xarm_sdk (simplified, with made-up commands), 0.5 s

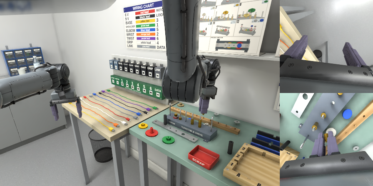R 388 -513 883, 1 5 -100, 99 -13 0, 12. L 481 108 896, 0 0 -100, 0 100 0, 94. Base. Camera -295 -109 1261, 93 -15 -35, -18 -98 -5
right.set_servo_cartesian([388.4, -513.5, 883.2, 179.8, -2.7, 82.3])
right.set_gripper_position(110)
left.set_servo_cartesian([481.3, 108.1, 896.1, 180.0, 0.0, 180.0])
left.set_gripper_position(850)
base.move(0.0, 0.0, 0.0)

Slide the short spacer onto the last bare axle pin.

right.set_servo_cartesian([401.8, -474.2, 902.8, 179.8, 20.5, 109.3])
right.set_gripper_position(1)
left.set_servo_cartesian([481.1, 108.0, 896.1, 180.0, 0.0, 180.0])
